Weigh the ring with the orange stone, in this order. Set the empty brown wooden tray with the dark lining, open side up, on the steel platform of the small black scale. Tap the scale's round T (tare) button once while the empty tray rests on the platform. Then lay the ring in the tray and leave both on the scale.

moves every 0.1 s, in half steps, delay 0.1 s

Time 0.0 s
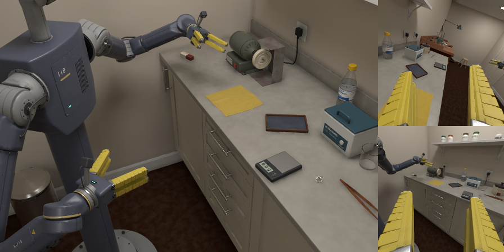C537 R446682446553507585585503447110e344728399 L514679623552507415424457450110e403707681

hold
Le496486508
Le491466522
Le486452528
Le487450530
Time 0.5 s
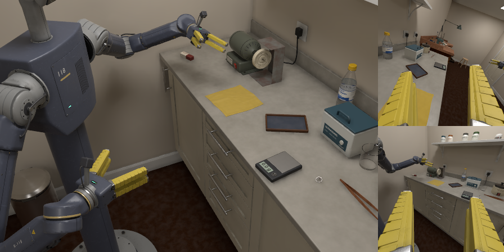C537 R446682446553507585585503447110e344728399 L514679623552507415424458450110e402701685

Le490450527
Le491450524
Le493452522
Le494452521
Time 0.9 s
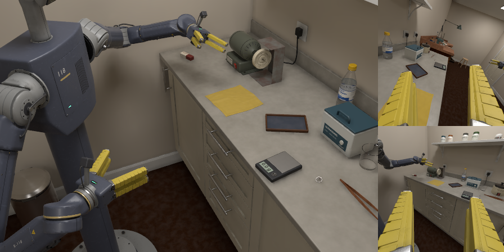C537 R446682446553507585585503447110e344728399 L514679623552507415424458450110e400690690

Le496452518
Le497454516
Le499456515
Le500458513
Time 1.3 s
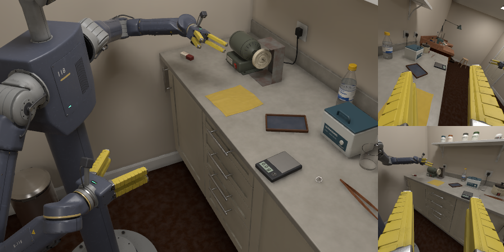C537 R446682446553507585585503447110e344728399 L514679623552507415424458450110e399680694

Le502458512
L501502497500500500460e503464509
L510506486503498501460e511484502
L519510470504496501460e523498499
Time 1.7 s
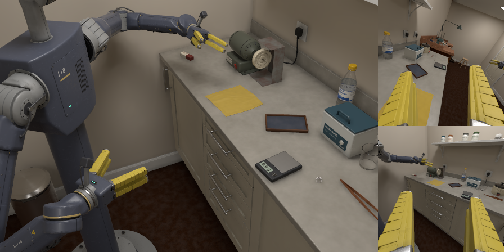C537 R446682447553507585585503447110e344728399 L515679622552508415425458450110e401673696

L533514449507494502500e542488498
L544520430510490503460e563468499
L554524418510488503460e583450497
L552526419510490503460e590444492
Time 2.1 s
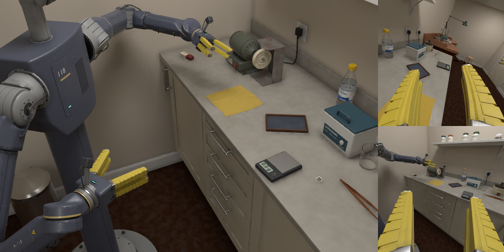C537 R446682447553507585585503447110e344728399 L524683608557513419429460443074e414667695

L534518446508492504462e563458493
L517508475505496502500
L509506489503498501500
L509506489
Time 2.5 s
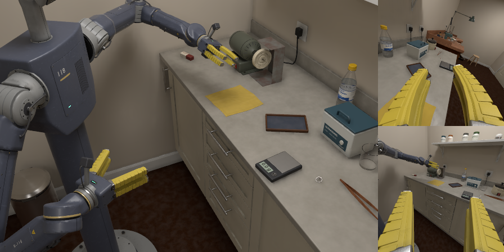C537 R446682447553507585585503447110e344728399 L529686600560518422431461439041e423661694

L506504487502498499500
L506502487
L509504489503498501500
L509504489
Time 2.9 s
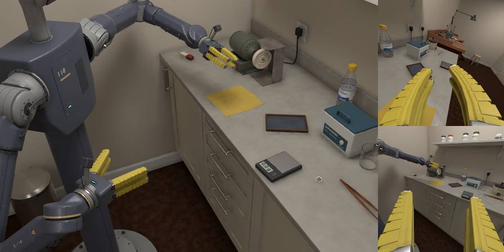C537 R446682446553507585585503447110e344728399 L531687597561519423432462437037e427659693

L508504487
L508504487501498502500
L507504489503498501500
L507504489
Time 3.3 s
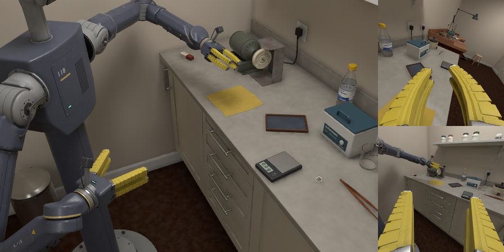C537 R446682446553507585585503447110e344728399 L532688594561520424433462436037e430658692

L509504489502498499500
L508504487
L506502487503498501500
L507504489
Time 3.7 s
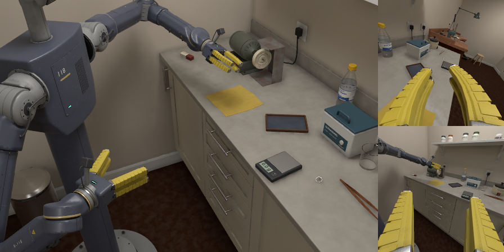C537 R446682447553507585585503447110e344728399 L534689592562521425434462435037e433658691

L508504491
L506504492501498502500
L505502490503498501500
L507502489
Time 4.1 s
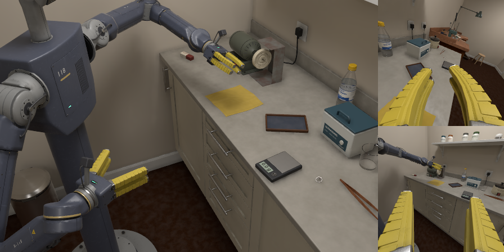C537 R446682447553507585585503447110e344728399 L535689589563522426435463434037e436657690

L507504489
L507504489501498502500
L505502490503498501500
L508502491
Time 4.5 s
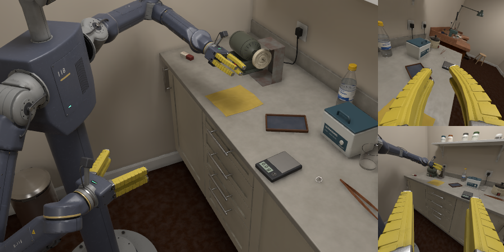C537 R446682446553507585585503447110e344728399 L537690587564523426436463433037e439655689

L508504491
L507506489503498501500
L505504490
L506502492
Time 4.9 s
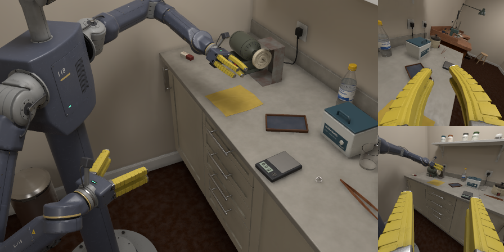C537 R446682446553507585585503447110e344728399 L539690585564524427436464432037e443653687

L506506492503498501500
L507506489
L507502489
L508506491
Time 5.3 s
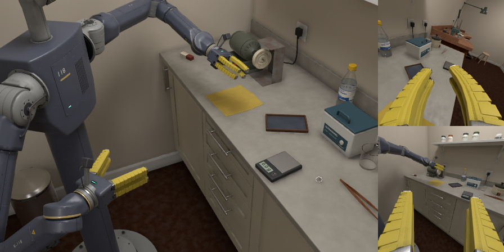C537 R446682446553507585585503447110e344728399 L540691583565525428437464431037e445652686

L516506478503496501500
L536516445507492502500
L553524419511490502500
L558530410514488504500
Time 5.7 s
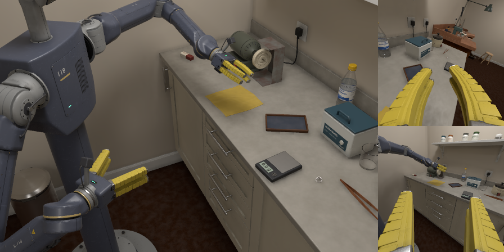C537 R446682447553507585585503447110e344728399 L547695572567529432441466427037e459649678

L558530410515488506500
L560530410515488506500
L560530410512486504500
L558528410512486504500
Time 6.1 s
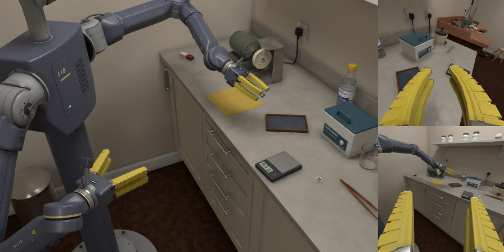C537 R446682447553507585585503447110e344728399 L560701553572537441448472419037e480645657

L557528408512488504500
L559528408512488504500
L558530410512488504500
L558528410512488504500
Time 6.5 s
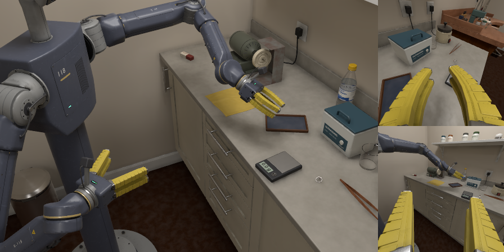C537 R446682447553507585585503447110e344728399 L573707533575544451456478413037e496642632

L559528408514486504500
L559528406514486504500e538490352
L559528406512488504500e527496351
L558528410511488502500e518518361
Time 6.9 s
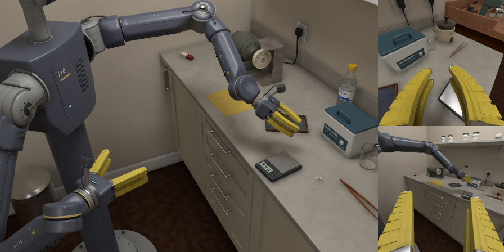C537 R446682447553507585585503447110e344728399 L586713513578551463465486408037e504640601

L554528416512486504500e508534370
L544528430513486506500e501542386
L535528442512488504500e493540394
L532538447509490501500
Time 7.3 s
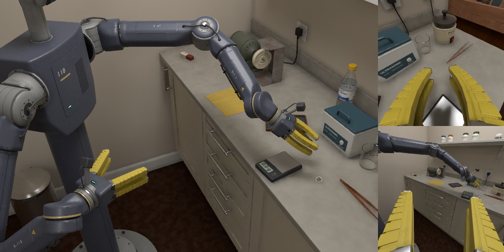C537 R446682447553507585585503447110e344728399 L596718498579556475474494404037e504648576

L532548447506492500500
L532562451506492498500e473588402
L525566462506492498500e464598407
L515558476504494501500
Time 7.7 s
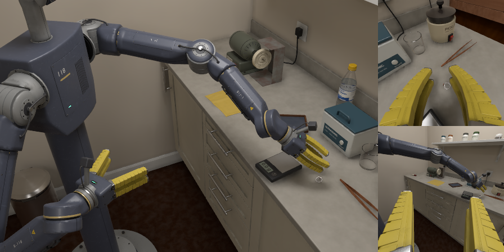C537 R446682447553507585585503447110e344728399 L603730487580557482479499402037e498664554

L508538487502496499500
L505520496
L502510499
hold
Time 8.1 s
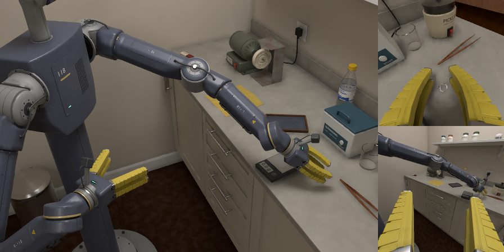C537 R446682446553507585585503447110e344728399 L604735486580557484481500402037e495670547

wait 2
L501502502
hold
L498504501500496500500
L496506501501492502500
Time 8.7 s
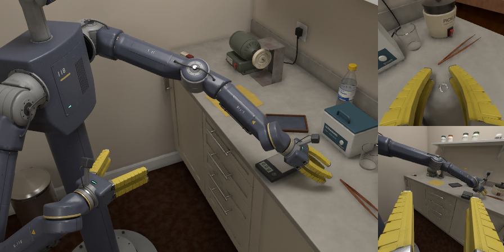C537 R446682447553507585585503447110e344728399 L604735486581557484481500402037e494671547

L494508500501488502500
L494510502501486502500
L493516498501488502500
L496518499
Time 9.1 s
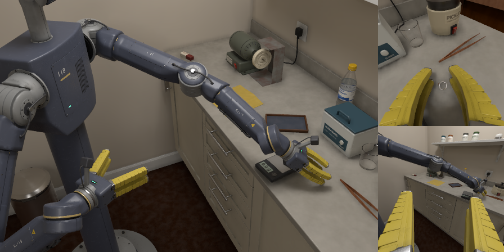C537 R446682447553507585585503447110e344728399 L603737486581558492490500401037e491674541

L496520499
L501516502
L499512498
hold
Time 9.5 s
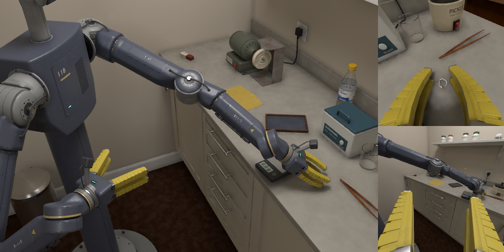C537 R446682447553507585585503447110e344728399 L602740486581558493491500400037e488678537

L500508500
hold
hold
L498508501500500500490
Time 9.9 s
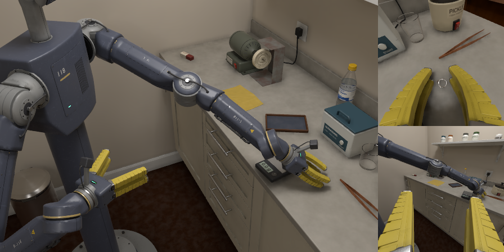C537 R446682447553507585585503447110e344728399 L602740486581559493491500400037e487678537

L498506501500500500490
L498506501500500500490
hold
hold
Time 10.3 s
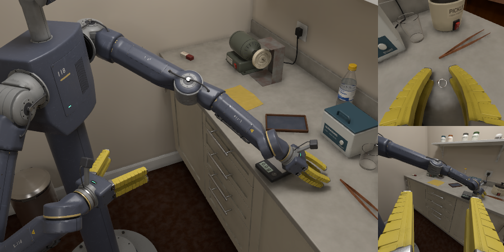C537 R446682446553507585585503447110e344728399 L602740486581558493491500400034e488677538

L500506500500500500490
L500506500500500500490
L498506501500500500490
L498506501500500500490
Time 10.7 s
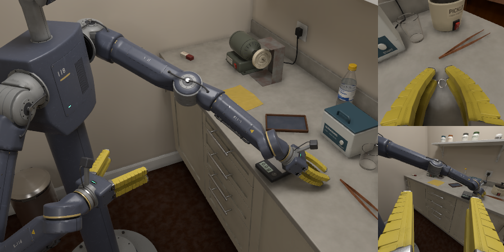C537 R446682446553507585585503447110e344728399 L602740486581558493492500400019e488678538

L498506501500500500491
L498508501501500502493
L501506502501500502492
L500506500500500500500
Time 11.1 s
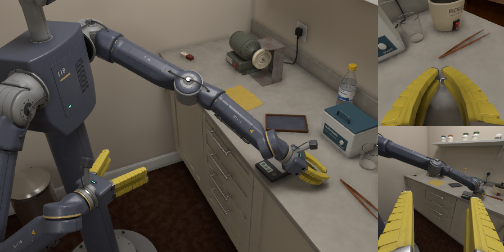C537 R446682447553507585585503447110e344728399 L602740486581559493492500400004e488678537

hold
hold
L493504492500506500500
L481506487500514500500
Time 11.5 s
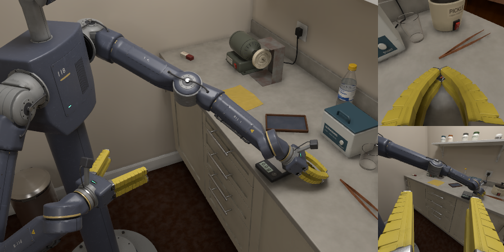C537 R446682446553507585585503447110e344728399 L602740486581559493491500400000e489677539

L469508483500524500500e546454573
L457510479501532502500e540458575
L450510473501536504500e533472571
L449508469499538503500
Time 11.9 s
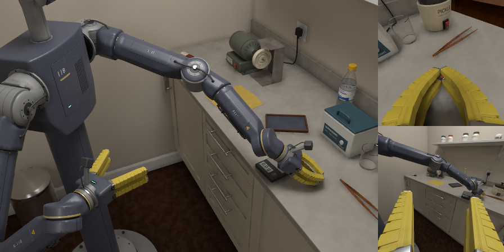C537 R446682446553507585585503447110e344728399 L596740482579558479474501404000e497669554

L451504468499538503500
L447504469501538502500
L450504471500536500500
L453504474498534501500
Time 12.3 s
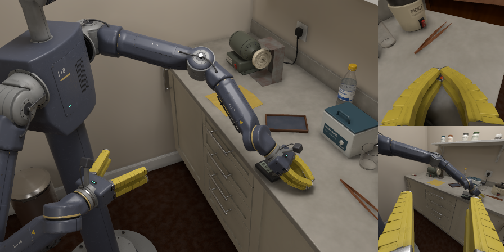C537 R446682446553507585585503447110e344728399 L586740476570558459449501414000e501665563

L461504479499526503500
L474504486501518502510
L485504493501510502506
L492504496
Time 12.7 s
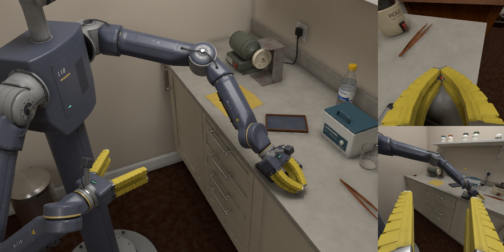C537 R446682447553507585585503447110e344728399 L579740472562558448436501423000e502664566

hold
hold
hold
L499504498
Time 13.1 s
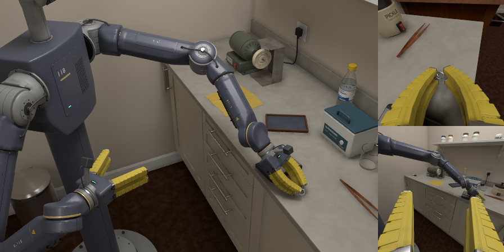C537 R446682447553507585585503447110e344728399 L579740472562559447435500424012e502663566

hold
hold
hold
L499496498
L499486498500500500509
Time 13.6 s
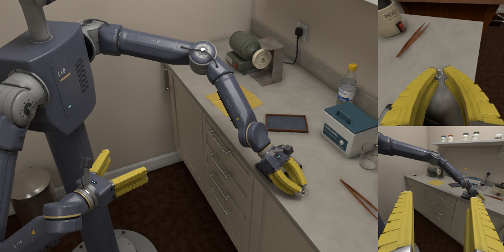C537 R446682447553507585585503447110e344728399 L579740472562559447435500424012e502663566

L502472499
L503464501
L501470502
L500478500
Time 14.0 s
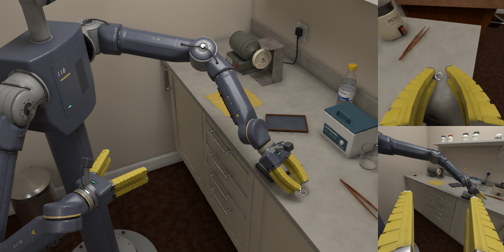C537 R446682447553507585585503447110e344728399 L579735472562559447435500424023e502657567

L500490500
hold
L500498500
hold
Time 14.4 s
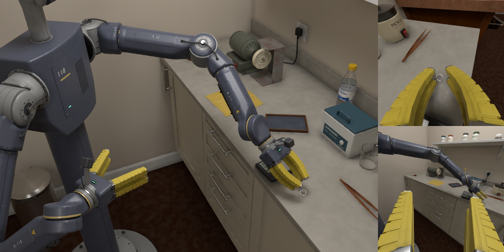C537 R446682447553507585585503447110e344728399 L579733472562559447435500424023e503656567

hold
hold
L504500501501496502513
L506502500501490504500
L509504497504480507500e493498468
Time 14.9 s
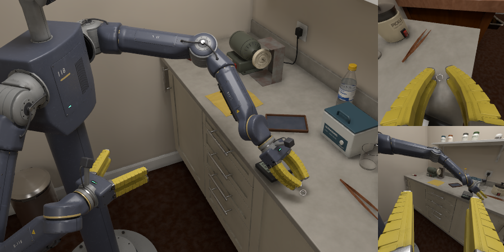C537 R446682447553507585585503447110e344728399 L579732472562559449437500423023e502655566

L512508498506474511500e490506459
L515508495506470513500e488512451
L518508498506466513500e482524447
L516508497507464514500e477528438
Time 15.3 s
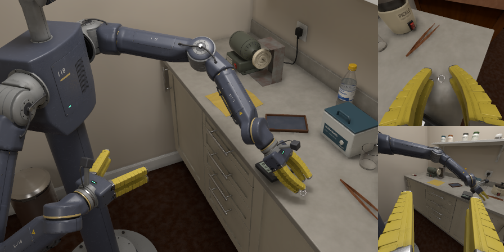C537 R446682447553507585585503447110e344728399 L582734471566566464453498412037e500658556

L514510497507464514500
L511506496506470511500
L508510499505474509500
L508516499504484505500
